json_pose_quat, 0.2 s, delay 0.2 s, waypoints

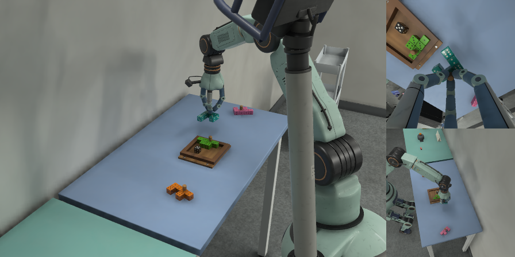R 519 -126 909, -1 0 -100, 54 -84 -1, 8, tips 0 -12 146, 10 6 147, -10 6 146. Base. Camera -441 904 1608, 63 -61 -49, -70 -72 0
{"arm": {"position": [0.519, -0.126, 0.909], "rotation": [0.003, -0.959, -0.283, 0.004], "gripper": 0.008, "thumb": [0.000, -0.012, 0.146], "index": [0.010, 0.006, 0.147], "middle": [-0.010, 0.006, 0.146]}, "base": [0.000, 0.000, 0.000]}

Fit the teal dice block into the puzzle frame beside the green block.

{"arm": {"position": [0.491, -0.084, 0.912], "rotation": [0.012, -0.847, -0.531, 0.007], "gripper": 0.000, "thumb": [0.000, -0.002, 0.141], "index": [-0.004, -0.003, 0.139], "middle": [0.002, -0.001, 0.139]}, "base": [0.000, 0.001, 0.000]}
